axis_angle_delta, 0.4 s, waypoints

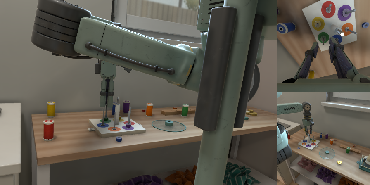R 622 133 91, 0 0 -100, -94 35 0, 29. Base. Camera -125 406 280, 87 -47 -18, -46 -88 9

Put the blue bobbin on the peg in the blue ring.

position: -6.6 2.5 3.0; rotation: 0.00 0.02 -1.00 17.7; gripper: 3.4
base: -0.1 -0.1 0.0
